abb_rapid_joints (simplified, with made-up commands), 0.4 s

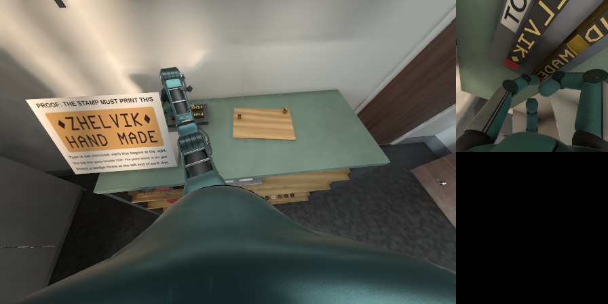R joints -15 54 63 6 -76 -164, 666 207 47, -5 28 -96, -100 -9 2, 13, tips 0 5 149, 17 10 112, -17 10 113. Torso joints 501. Base. Camera 94 -8 600, 50 -5 -86, -11 -99 0
MoveAbsJ [-14.7,53.9,62.7,6.2,-75.8,-163.6], v10, fine, tool0;
g_MoveTo 13.2;
Set_thumb [0.0,5.3,148.6];
Set_index [17.1,9.9,112.4];
Set_middle [-17.1,9.8,112.8];
Set_torso [501.0];
Set_base [0.0,0.0,0.0];

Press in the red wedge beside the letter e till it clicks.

MoveAbsJ [-14.8,53.7,63.1,6.0,-77.4,-163.5], v20, fine, tool0;
g_MoveTo 12.4;
Set_thumb [0.0,-4.2,154.8];
Set_index [17.3,9.8,112.3];
Set_middle [-17.4,10.3,113.5];
Set_torso [499.9];
Set_base [-0.1,0.0,0.0];
